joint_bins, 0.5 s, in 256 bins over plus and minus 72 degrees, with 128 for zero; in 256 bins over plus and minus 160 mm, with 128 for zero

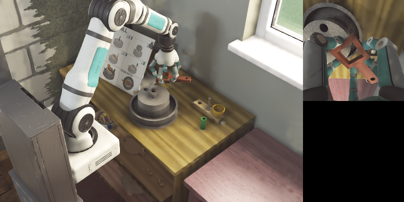R joints -10 31 97 0 52 65, 612 98 166, 0 0 -100, 57 -82 0, 58, tips 0 -46 146, 35 -7 145, 19 26 144, -19 26 144, -36 -9 146. Torso joints 682. Base. Camera -381 -832 1199, 53 54 -66, 72 -70 0

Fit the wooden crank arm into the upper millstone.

127 112 153 127 119 192 69 128 128 128 128 127 128 128 129 129 128 129 129 128 127 127 128 128 128 128
